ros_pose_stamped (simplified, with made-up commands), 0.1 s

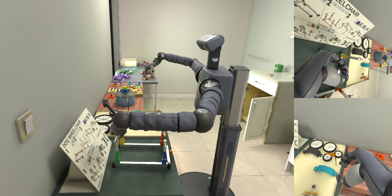R 510 -331 1126, -5 50 -87, 100 9 0, 27, tips 15 25 125, 24 68 125, 6 67 125, -10 40 66, -22 39 60. L 507 426 1082, -15 -97 -18, -66 -3 75, 11, tips 15 -33 124, 24 -59 126, 6 -60 125, -10 -43 55, -22 -42 50. Base. Camera 253 1254 1523, 16 -93 -35, -99 -17 1
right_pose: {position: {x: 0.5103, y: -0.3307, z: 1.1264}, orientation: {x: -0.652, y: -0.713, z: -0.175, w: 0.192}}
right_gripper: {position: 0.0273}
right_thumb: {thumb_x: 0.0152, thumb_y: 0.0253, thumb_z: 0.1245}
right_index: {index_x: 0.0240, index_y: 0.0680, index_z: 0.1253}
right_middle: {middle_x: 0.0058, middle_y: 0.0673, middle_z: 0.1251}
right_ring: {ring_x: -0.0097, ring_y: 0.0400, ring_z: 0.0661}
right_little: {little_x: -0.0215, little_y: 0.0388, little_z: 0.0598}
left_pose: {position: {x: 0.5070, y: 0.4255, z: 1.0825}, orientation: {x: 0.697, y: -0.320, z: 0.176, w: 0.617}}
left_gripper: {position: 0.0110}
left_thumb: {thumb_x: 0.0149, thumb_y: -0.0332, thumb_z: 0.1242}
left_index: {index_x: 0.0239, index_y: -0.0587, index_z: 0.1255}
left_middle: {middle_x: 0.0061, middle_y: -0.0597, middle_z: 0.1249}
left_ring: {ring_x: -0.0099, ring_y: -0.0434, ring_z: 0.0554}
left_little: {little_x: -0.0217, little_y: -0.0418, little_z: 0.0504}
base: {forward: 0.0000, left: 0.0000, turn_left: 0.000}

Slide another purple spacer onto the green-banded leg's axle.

right_pose: {position: {x: 0.5104, y: -0.3308, z: 1.1262}, orientation: {x: -0.652, y: -0.713, z: -0.174, w: 0.192}}
right_gripper: {position: 0.0277}
right_thumb: {thumb_x: 0.0154, thumb_y: 0.0254, thumb_z: 0.1245}
right_middle: {middle_x: 0.0058, middle_y: 0.0674, middle_z: 0.1251}
right_little: {little_x: -0.0213, little_y: 0.0387, little_z: 0.0599}
left_pose: {position: {x: 0.5127, y: 0.4584, z: 1.0714}, orientation: {x: 0.705, y: -0.245, z: 0.179, w: 0.641}}
left_gripper: {position: 0.0000}
left_thumb: {thumb_x: 0.0166, thumb_y: -0.0447, thumb_z: 0.1215}
left_index: {index_x: 0.0226, index_y: -0.0525, index_z: 0.1235}
left_middle: {middle_x: 0.0060, middle_y: -0.0558, middle_z: 0.1230}
left_ring: {ring_x: -0.0100, ring_y: -0.0436, ring_z: 0.0552}
left_little: {little_x: -0.0210, little_y: -0.0410, little_z: 0.0509}
